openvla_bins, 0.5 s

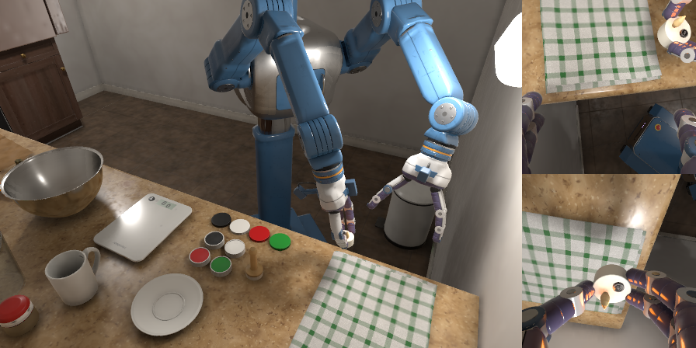R 180 133 748, 30 87 40, 31 -49 82, 29, tips 0 -22 145, 12 25 146, -12 24 147. L 318 97 766, -29 91 30, -78 -41 47, 126, tips 0 75 146, 12 -74 147, -12 -74 147. Camera 658, -3 -81 -58

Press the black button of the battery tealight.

38 128 106 135 180 165 27 128 133 125 128 125 127 128 125 126 133 120 145 128 128 128 255 128 128 128 128 128 128 128 128 128
